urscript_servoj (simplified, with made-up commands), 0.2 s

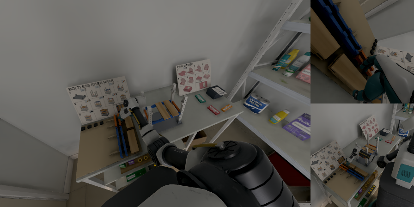R joints 30 -4 76 27 -79 -88, 589 -122 62, 40 -11 -91, 15 99 -5, 60, tips 15 9 124, 24 84 125, 7 84 125, -10 40 66, -21 39 60. Torso joints 457. Base. Camera 61 -46 712, 59 -37 -71, -53 -85 0
servoj([0.5173, -0.0726, 1.3332, 0.4656, -1.3760, -1.5296])
rq_move(95)
set_thumb([0.015, 0.009, 0.124])
set_index([0.024, 0.084, 0.125])
set_middle([0.007, 0.084, 0.125])
set_ring([-0.010, 0.040, 0.066])
set_little([-0.021, 0.039, 0.060])
set_torso([0.457])
set_base([0.000, 0.000, 0.0000])

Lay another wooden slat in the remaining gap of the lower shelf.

servoj([0.5105, -0.0702, 1.2877, 0.4738, -1.3298, -1.5554])
rq_move(96)
set_base([0.000, 0.000, 0.0001])
